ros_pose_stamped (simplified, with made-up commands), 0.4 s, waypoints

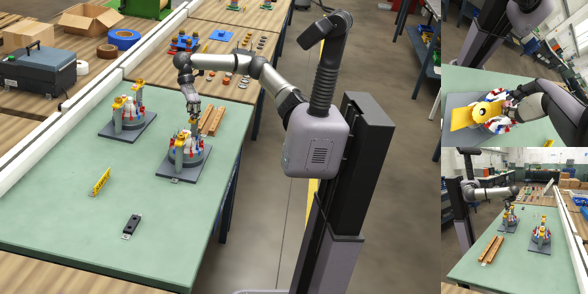R 407 -313 174, 0 -2 -100, -39 92 -2, 11, tips 14 26 105, 21 50 106, 6 50 106, -8 36 48. Base. Camera 536 1289 1000, -13 -85 -51, -99 9 11
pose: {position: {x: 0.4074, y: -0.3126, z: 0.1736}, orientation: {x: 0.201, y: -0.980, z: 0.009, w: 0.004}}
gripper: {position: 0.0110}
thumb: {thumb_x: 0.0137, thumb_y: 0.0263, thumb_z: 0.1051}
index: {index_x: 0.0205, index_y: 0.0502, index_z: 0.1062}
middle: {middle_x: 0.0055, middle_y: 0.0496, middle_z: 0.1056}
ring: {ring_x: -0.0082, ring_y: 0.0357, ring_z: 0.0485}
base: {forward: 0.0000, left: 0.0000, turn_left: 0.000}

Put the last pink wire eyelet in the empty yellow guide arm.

pose: {position: {x: 0.4070, y: -0.3127, z: 0.1640}, orientation: {x: 0.201, y: -0.980, z: 0.009, w: 0.004}}
gripper: {position: 0.0000}
thumb: {thumb_x: 0.0155, thumb_y: 0.0373, thumb_z: 0.1021}
index: {index_x: 0.0187, index_y: 0.0432, index_z: 0.1042}
middle: {middle_x: 0.0051, middle_y: 0.0443, middle_z: 0.1036}
